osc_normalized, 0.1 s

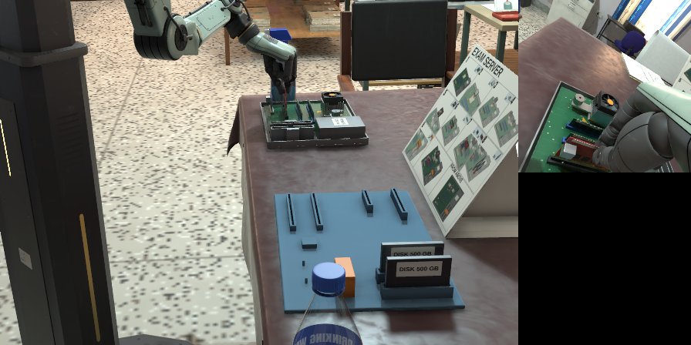R 651 94 857, 10 -8 -99, 53 -84 12, 0, tips 19 48 149, 23 62 150, 8 54 76, -14 51 67. Base. Camera -669 -1157 1398, 64 66 -40, 71 -70 -2

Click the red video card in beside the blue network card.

[0.002, -0.001, -0.018, 0.000, 0.000, 0.000, 1.00, 0.000, 0.000, 0.000, 0.000, 0.000, 0.000, 0.000, 0.000, 0.000, 0.000, 0.000, 0.000, 0.000, 0.000, 0.000]
